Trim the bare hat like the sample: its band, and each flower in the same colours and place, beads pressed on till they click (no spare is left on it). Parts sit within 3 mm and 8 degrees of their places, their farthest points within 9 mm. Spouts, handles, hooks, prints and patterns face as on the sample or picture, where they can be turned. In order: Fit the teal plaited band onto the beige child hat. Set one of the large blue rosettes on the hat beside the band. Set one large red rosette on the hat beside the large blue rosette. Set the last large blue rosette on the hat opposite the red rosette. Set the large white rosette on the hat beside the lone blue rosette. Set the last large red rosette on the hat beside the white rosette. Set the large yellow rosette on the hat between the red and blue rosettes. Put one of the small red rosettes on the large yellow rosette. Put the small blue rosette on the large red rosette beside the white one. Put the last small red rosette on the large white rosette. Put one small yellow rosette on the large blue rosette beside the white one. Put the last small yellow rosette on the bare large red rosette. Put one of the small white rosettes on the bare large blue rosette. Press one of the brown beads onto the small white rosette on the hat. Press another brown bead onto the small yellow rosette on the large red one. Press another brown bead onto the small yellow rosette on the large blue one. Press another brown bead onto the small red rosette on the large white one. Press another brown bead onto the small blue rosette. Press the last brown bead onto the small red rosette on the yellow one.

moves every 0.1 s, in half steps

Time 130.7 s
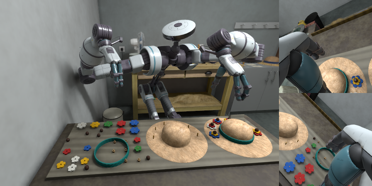C524 R469561427500600500542500409119t521486652i530630654m506630655e398582513 L603570407499600499459500591119t522514652i530370654m506370654e687541495

hold
R500498500 L500496500
R500490500e503498492 L500490500e498510494
R500480500e505496488 L498478500e493518490
R500470500e505486488 L498470500e491512491
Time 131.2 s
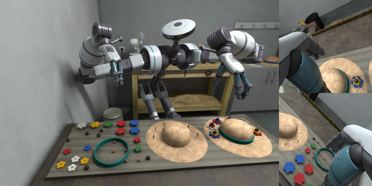C524 R469559427500600500541500409119t521486652i530630654m506630655e399581511 L602567407499600499459500591119t522514652i530370654m506370654e686543494

R500464502500500500500e503476490 L498462500e490498495
R500456502e503468488 L500456502e490490497
R500446502e505462484 L500446502e488486495
R502442500e505458484 L500442500498500498500e486480495
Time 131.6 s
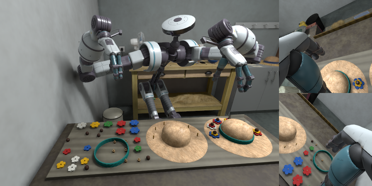C524 R469549428500600500541500409119t521486652i530630654m506630655e400575508 L602558407499600499459500591119t522514652i530370654m506370654e684541493

R502446498e503456488 L500446500e488474497
R500452498e502458494 L500452500e490472501
R498452500e502458496 L500452500e490468501
R500452500e502458496 L500452500e490468501
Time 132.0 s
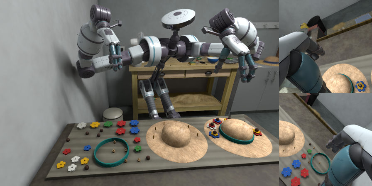C524 R469539428500600500541500409119t521486652i530630654m506630655e400566506 L602547407500600498459501591119t522514652i530370654m506370654e681535492

R500452500e502458496 L500450500e490466501
R500452500498500500500e502458498 L500452500e492466501
R500450500e502458498 L498450500e490464501
R502450502e502456498 L498450500e490464503
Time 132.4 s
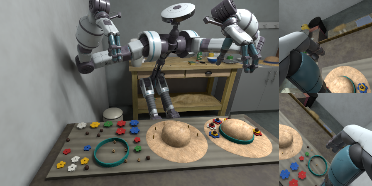C524 R469530428500600499541499409119t521486652i530630654m506630655e401557505 L603538407500600499459501591119t522514652i530370654m506370654e679528493

R502450502e502454496 L498448500e490462503
R500450500e500454498 L500450500e492462505
R500450500e500454498 L500450500e490462505
R500452500e500454500 L500450502e490462507
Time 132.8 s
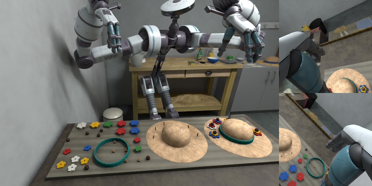C524 R469520428500600499541499409119t521486652i530630654m506630655e401548505 L602528407500600499459501591119t522514652i530370654m506370654e677521493

R500450500e500454500 L500448502e491458509
R500450500500500498500e500452502 L500448500e491458509
R500452502e500454502 L500452500e489460509
R500452502e500454502 L498452500498500500500e489462511
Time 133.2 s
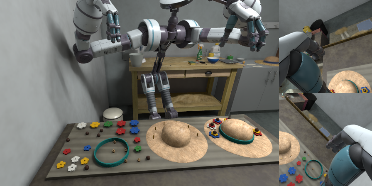C524 R469509428501600499541499409119t521486652i530630654m506630655e401538505 L602517407500600499459501591119t522514652i530370654m506370654e675512495

R500454500e500454504 L498452500e489460513
R500452500e498452504 L500452500e487460515
R500458500e498454506 L500458502e485464515
R500458500e498454506 L500460500e481466515
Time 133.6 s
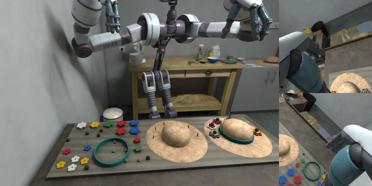C524 R469499428501600499541499409119t521486652i530630654m506630655e401528505 L602506408500600498459502591119t522514652i530370654m506370654e672504498

R502464498e497454508 L500466500e479470520
R502470498e497458512 L500476498502500500500e480472524
R502484498500498502500e499468510 L502488498e481486519
R502496498502498502500e500486502 L502502496e485508509
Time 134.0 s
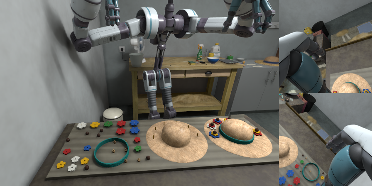C524 R469493428500600499542499409119t521486652i530630654m506630655e400519508 L602501407500600499459501591119t522514652i530370654m506370654e668498502

R502504496e504500496 L502512496502500500500e490522499
L500506496
R500496498
L498490502498500500500
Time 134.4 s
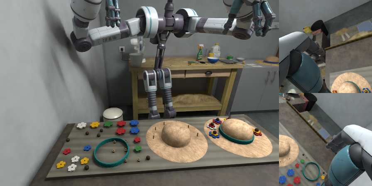C524 R469494427500600500542500409119t521486652i530630654m506630655e400520507 L603503406500600500459500591119t522514652i530370654m506370654e667501501

hold
R500498504500500500500
R508514501502498500500
R522546502508492499500
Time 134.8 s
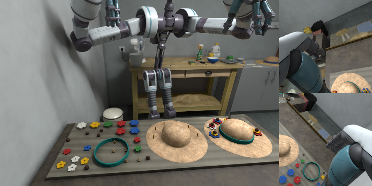C524 R469494428500600501542501409119t521486652i530630654m506630655e400520507 L602503407499600499459500591119t522514652i530370654m506370654e667501502

R541586507516482499500
R558624520522474498500
R575656539528468496500 L500496500
R591680562534462494500
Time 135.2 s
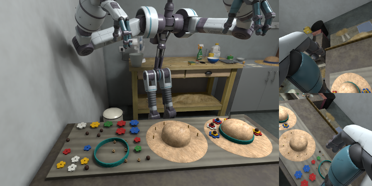C524 R480518432499599515556513418119t521486652i530630654m506630655e402529510 L602503407500600499459500591119t522514652i530370654m506370654e667501502

R603692587537458487500
R613694616541456483500
R619684644542454477500
R618664666542456473500e528596560
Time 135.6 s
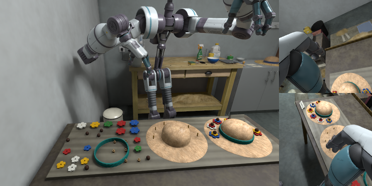C524 R502557456499591542580526445119t521486652i530630654m506630655e406546517 L603503407500600499459500591119t522514652i530370654m506370654e667501502

R613638680542458469500e529592568
R606608685542462467500e529582570
R595578676540468465500e529572568
R580550659534476467500e525560566
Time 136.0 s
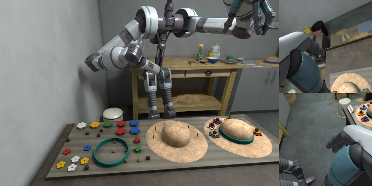C524 R523580493502575566595519476119t521486652i530630654m506630655e412563530 L602502407500600499459501591119t522514652i530370654m506370654e667501502

R564530634528482472500e520548559
R548514603522486478500e517538547
R531504566515492485500e512522531
R514502533507496491500
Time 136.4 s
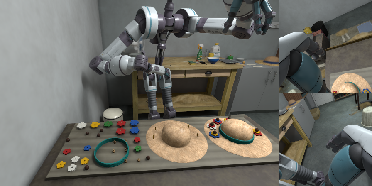C524 R534583516505563578599507489119t521486652i530630654m506630655e415570539 L603502407500600499459501591119t522514652i530370654m506370654e667501502

hold
R500500500
hold
hold
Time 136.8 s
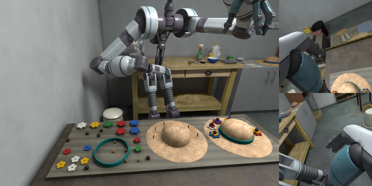C524 R534583517505562578599505489119t521486652i530630654m506630655e416571540 L602503407500600499459500591119t522514652i530370654m506370654e667501502

B501500497
B504498489
B508496477
B513494464
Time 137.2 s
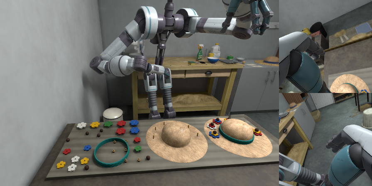C524 R533583517507562578599505487119t521486652i530630654m506630655e414571543 L600502406499600499461501592119t522514652i530370654m506370654e664501497

B517492452
B520490442
B523488434
B525487427
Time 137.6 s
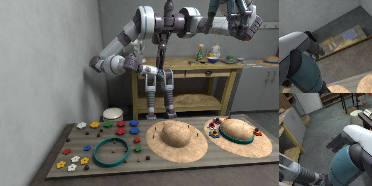C524 R521583511520562576596505471119t521486652i530630654m506630655e409571556 L568502390499600500477500597119t522514652i530370654m506370654e649501472

B527486421
B528485417
B529484416
B528485418
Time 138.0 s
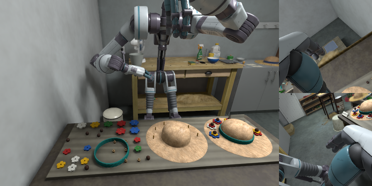C524 R504583507537562570586505450119t521486652i530630654m506630655e404571576 L522502379499600500499500600119t522514652i530370654m506370654e619501440

B527486421
B525487426
B523488433
B520489442
